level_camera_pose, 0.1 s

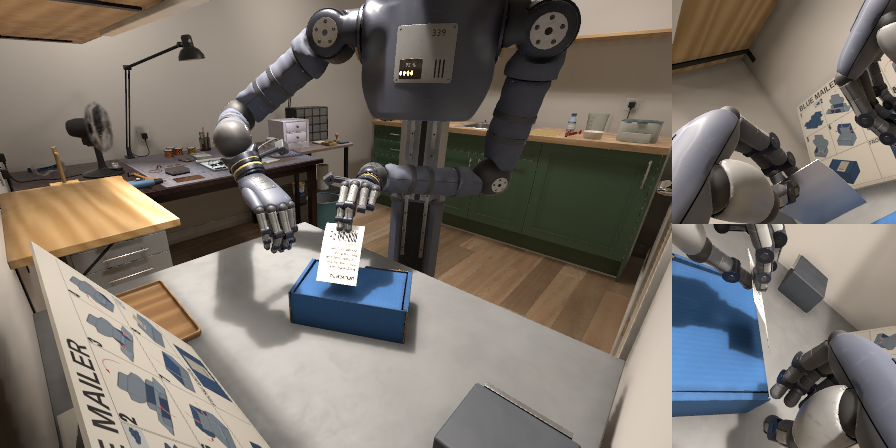R -107 285 590, 6 100 -6, 70 -9 -71, 15, tips 15 32 125, 21 62 126, 4 62 125, -12 63 122, -27 65 110. L 18 254 591, -21 64 -74, 17 77 61, 0, tips 14 -43 124, 23 -53 125, 6 -54 125, -10 -43 56, -22 -42 50. Base. Camera 440, 0 39 92, 100 0 0
R473571397506600494570491429015t500500500i500500500m500500500r500500500l500500500 L504563398479564426517577561000t500500500i500500500m500500500r500500500l500500500 B500500500

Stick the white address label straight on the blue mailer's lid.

R475572397506600494570491429015 L505568397479564426517577561000t502490496i499505498m500505498r500501500l501500500
